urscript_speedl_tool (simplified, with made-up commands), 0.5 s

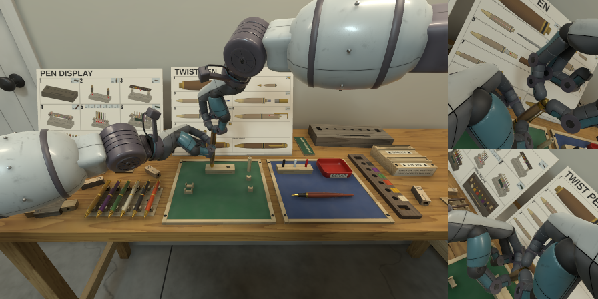R -28 281 540, 0 100 -1, -50 1 86, 0, tips 24 44 133, 27 70 135, 9 55 80. L -28 337 541, 90 42 8, 13 -9 -99, 0, tips 25 -43 133, 27 -71 136, 9 -55 79. Base. Head 0 32. Camera 420, 0 53 85, 100 0 0

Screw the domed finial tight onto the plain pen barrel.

right: speedl(in_tool([0.002, -0.003, 0.000, -0.01, 0.01, 1.70]), a=5)
right: rq_move(254)
right: set_thumb([0.000, 0.000, 0.000])
right: set_index([0.000, 0.000, 0.000])
right: set_middle([0.000, 0.002, -0.003])
left: speedl(in_tool([0.000, 0.000, 0.000, 0.00, 0.00, 0.00]), a=5)
left: rq_move(255)
left: set_thumb([0.000, 0.000, 0.000])
left: set_index([0.000, 0.000, 0.000])
left: set_middle([0.000, 0.000, 0.000])
set_base([0.000, 0.000, 0.000])
set_head([0.00, 0.00])
